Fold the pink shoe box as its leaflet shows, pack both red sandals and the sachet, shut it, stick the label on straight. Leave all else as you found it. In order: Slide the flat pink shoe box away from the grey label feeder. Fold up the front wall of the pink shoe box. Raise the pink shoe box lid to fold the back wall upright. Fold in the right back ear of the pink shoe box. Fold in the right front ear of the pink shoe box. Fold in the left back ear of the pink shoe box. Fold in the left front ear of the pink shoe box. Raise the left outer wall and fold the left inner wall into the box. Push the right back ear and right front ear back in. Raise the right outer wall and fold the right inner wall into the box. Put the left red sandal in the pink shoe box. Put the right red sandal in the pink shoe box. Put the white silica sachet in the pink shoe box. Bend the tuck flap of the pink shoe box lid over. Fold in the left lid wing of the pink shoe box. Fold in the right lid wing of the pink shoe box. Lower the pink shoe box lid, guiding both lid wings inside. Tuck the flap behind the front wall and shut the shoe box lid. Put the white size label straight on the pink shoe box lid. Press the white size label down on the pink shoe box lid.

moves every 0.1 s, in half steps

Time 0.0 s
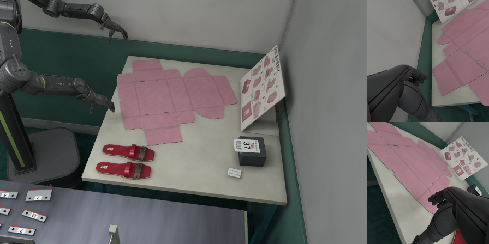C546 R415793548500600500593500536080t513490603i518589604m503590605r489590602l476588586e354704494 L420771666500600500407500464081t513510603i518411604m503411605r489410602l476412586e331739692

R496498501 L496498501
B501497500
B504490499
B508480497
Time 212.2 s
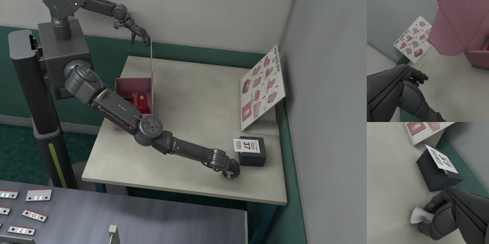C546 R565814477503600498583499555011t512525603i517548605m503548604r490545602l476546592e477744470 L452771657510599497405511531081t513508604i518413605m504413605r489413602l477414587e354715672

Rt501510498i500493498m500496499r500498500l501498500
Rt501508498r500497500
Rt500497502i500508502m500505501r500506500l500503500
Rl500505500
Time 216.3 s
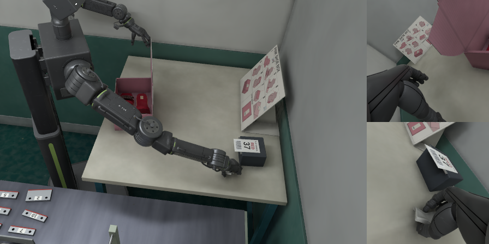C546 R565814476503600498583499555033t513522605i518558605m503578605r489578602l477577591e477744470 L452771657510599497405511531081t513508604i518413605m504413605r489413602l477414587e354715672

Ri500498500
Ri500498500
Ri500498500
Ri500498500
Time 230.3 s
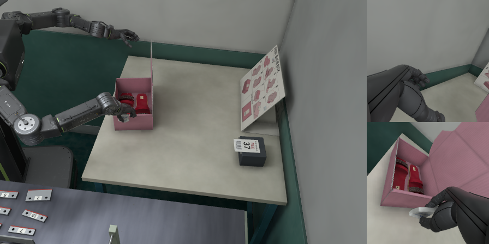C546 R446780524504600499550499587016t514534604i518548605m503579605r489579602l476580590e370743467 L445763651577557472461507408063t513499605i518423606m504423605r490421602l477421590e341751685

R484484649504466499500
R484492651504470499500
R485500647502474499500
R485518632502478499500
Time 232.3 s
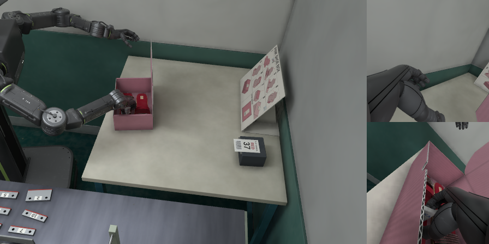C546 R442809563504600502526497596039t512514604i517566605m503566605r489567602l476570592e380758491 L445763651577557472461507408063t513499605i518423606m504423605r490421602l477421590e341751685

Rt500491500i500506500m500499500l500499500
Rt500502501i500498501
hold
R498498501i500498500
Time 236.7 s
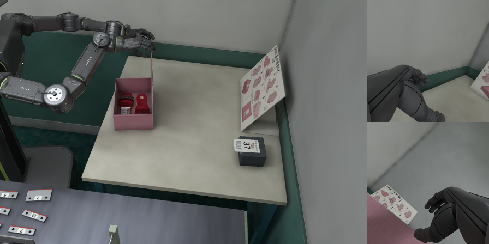C546 R472719564570571506570429506041t512512605i517566605m503566605r490567602l476569592e389733498 L466761650577557472461507408063t513499605i518423606m504423605r490421602l477421590e355751673

hold
hold
R497498499
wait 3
R504520499
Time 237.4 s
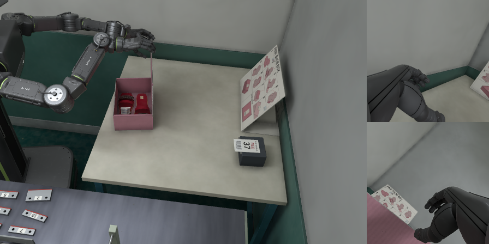C546 R472719564570571506570429506041t512512605i517566605m503566605r490567602l476569592e389733498 L466761650577557472461507408063t513499605i518423606m504423605r490421602l477421590e355751673

R510540498
R515558499
R517562500
R518564502
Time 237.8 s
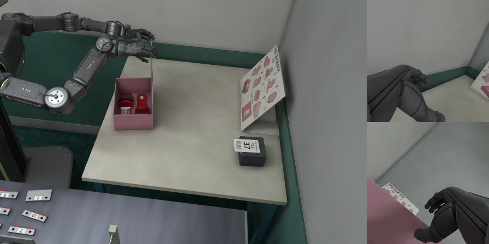C546 R474726564570571506571429506041t512512605i517566605m503566605r490567602l476569592e388737498 L466761650577557472461507408063t513499605i518423606m504423605r490421602l477421590e355751673

R517560500
R511544500
hold
hold
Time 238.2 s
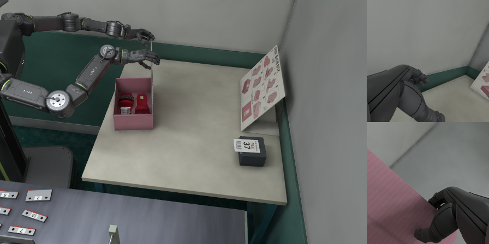C546 R477734564570571506571429506041t512512605i517566605m503566605r490567602l476569592e388742499 L466761650577557472461507408063t513499605i518423606m504423605r490421602l477421590e355751673

hold
R497500499
hold
Rt500503500i500497500m500497500r500497500l500499500
R496500500t500505500i500495500m500495500r500495500l500496500
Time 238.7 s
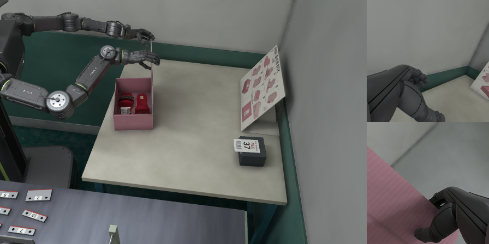C546 R477735564570571506570429506038t512514605i517565605m504564605r490565602l476568592e388742499 L466761650577557472461507408063t513499605i518423606m504423605r490421602l477421590e355751673

R492502501499500503500m500495500r500495500
R490504502t500504500i500495500m500495500r500495500l501496500
R488504502500500504500t500504500i500496500m500495500r500495500l501496500
R488504502t500504500i500496500m500495500r500495500
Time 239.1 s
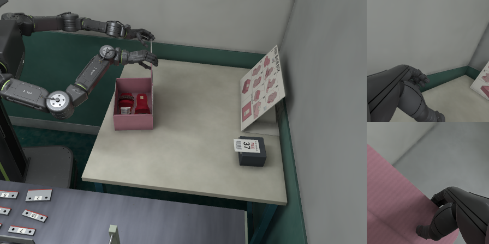C546 R475735564569572506572430506026t513519605i517559605m504558605r490558602l477562592e388742499 L466761650577557472461507408063t513499605i518423606m504423605r490421602l477421590e355751673

R488504502t500504500i500496500m500495500r500495500l500497500
R488506502499500503500t500505500i500496500m500495500r500495500l500496500
R488506502500500504500t500505500i500496500m500495500r500495500l500501500
R490506502t500505500i500496500m500495500r500494500
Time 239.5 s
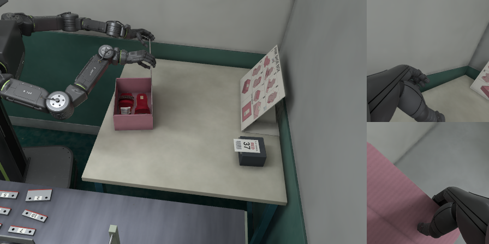C546 R474736565568573506573432507016t512524605i517554605m504552605r490552602l477562592e388742499 L466761650577557472461507408063t513499605i518423606m504423605r490421602l477421590e355751673

R490508502t500499500m500495500r500494500
R490508502501500504500i500501500m500495500r500494500l500501500e499496498
R490508502m500495500r500494500
R490510502m500494500r500499500
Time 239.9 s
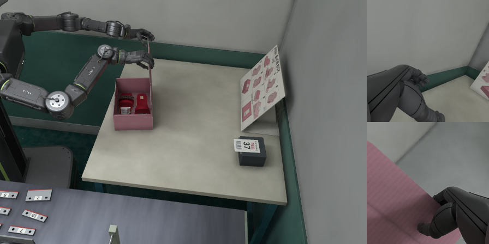C546 R472737565567574506574433506015t512523605i517555605m504545606r489546603l477564592e388742498 L466761650577557472461507408063t513499605i518423606m504423605r490421602l477421590e355751673

R488510502500500500500t501506499i500497499m500499499r500498499l500501500
R488512502500500494500t502514496i500493498m500499498r500497499 L499498498
R488512502500500487500t502520493i500489497m500498497r501496498
R487516500502500478500t502519493m500497498r501495498l501499500
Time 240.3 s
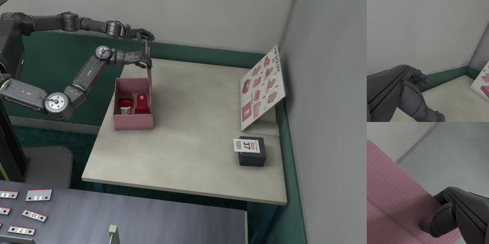C546 R470738565569572506571430506005t512529603i517550604m503543604r489545602l476564592e387743497 L466761650577557472461507408063t513499605i518423606m504423605r490421602l477421590e355750673

R485518501503500469500m500497499l501500500
R485520501504500460500
R485522501503500456500
R485526501503500456500m500497498
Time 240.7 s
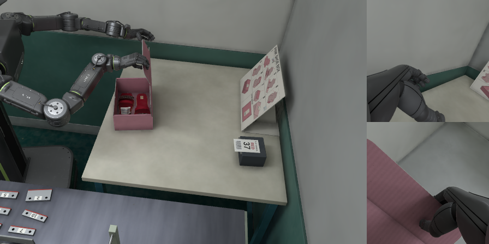C546 R468738565582556507556417505003t512530603i517549604m503543604r489545602l477564592e385749495 L466761650577557472461507408063t513499605i518423606m504423605r490421602l477421590e356750673

R487528500503500456500l500501500e481552494
R487532500504500454500m501496498e480552499
R489532500503500452500t502513495m501495497e482548503
R490534502504500449500m501494497r501495498 L504502499
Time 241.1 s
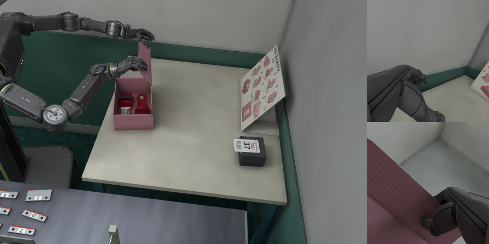C546 R466741565594535508534406503000t513533602i517547603m504545605r489546602l477565592e382757494 L466761650577557472461507408063t513499605i518423606m504423605r490421602l477421590e356750673

R490534502504500449500t501510496m500492496r501494497 L509502495
R492532501505500451500 L520504486
R492530501504498454500t501509497i500498500 L532506477
R494528502503500456500t501510496i500497499m501490495 L546508468
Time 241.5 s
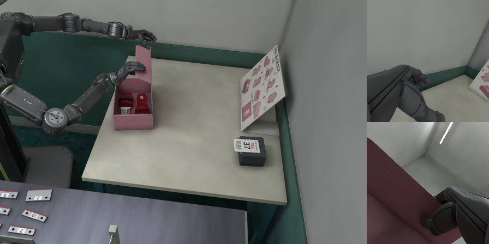C546 R465743565599509508509400501000t512534602i517547603m503545605r489546602l477565592e380763496 L469761648577557471461507408063t513499605i518423606m504423605r490421602l477421590e358750671

R496528501503500456500i500496499 L550510464
R496526501503500463500m501489495 L538510460500502500500
R496522501503498469500 L517508461500504500500
Rt502510497m502489494 L486506463500510500500e497502503
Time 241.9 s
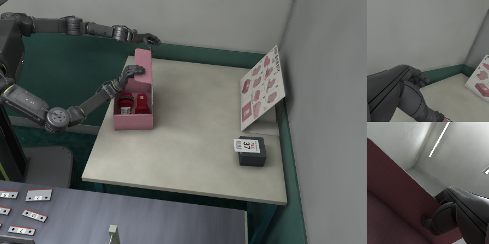C546 R465746565599489508489401499000t512534602i518546603m502545605r489546602l477565592e379766500 L475763642576557470460507409063t513499605i518423606m504423605r490421602l477421590e363751664

Rm503488494 L459502464500514500500
L445502463500522500500
L445502457500530500500t500506499
Rt502512495i500496499m502487493 L457502454502538499500t501509499
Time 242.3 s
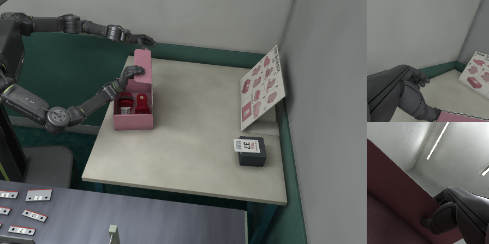C546 R465746565599486508486401499000t512533603i518546603m502544605r489546602l477565592e380767501 L467763638573557462449507414056t511491605i518423606m504423605r490421602l477421590e359751669

L468502450502544499500t501511498
L478500453500546500500t502512498
L484500457500546500500e487482522
Rt502512496m502487492 L487498460500546500500t503506499e492478518
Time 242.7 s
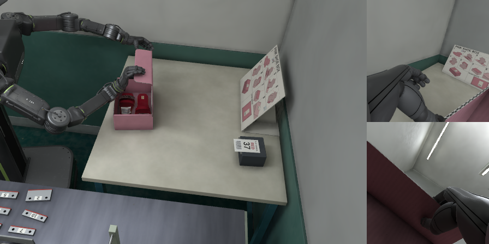C546 R465746565599486509486401499000t512534603i518545604m502544605r489545602l477565592e380767501 L463763630561557445430507429066t512501604i518423606m504423605r490421602l477421590e355751674

Rm502486492 L490496463500546500500
L492496462500546500500t502503500
L497498465500546500500t502502500
L499498464500546500500
